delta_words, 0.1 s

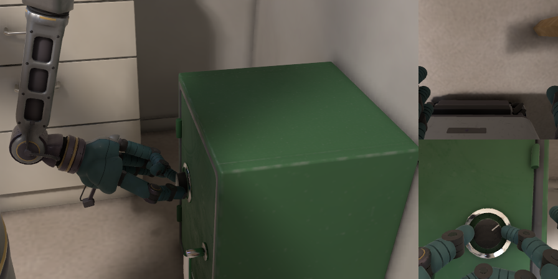R -70 789 1046, 89 42 17, -23 10 97, 46, tips 0 -40 233, 37 117 235, 0 35 236, -37 -34 156. L -819 724 769, 0 100 0, 53 0 85, 202, tips 0 120 232, 37 -117 234, 0 -117 234, -37 -117 234. Camera 1100, 1 53 85, 100 -3 0

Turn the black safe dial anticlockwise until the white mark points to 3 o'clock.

R right 1 down 1 away 3 tipnear 16 cw 1 tipright 3 close 15t500508499i500500500m500490498r500500501 L right 0 tipaway 0
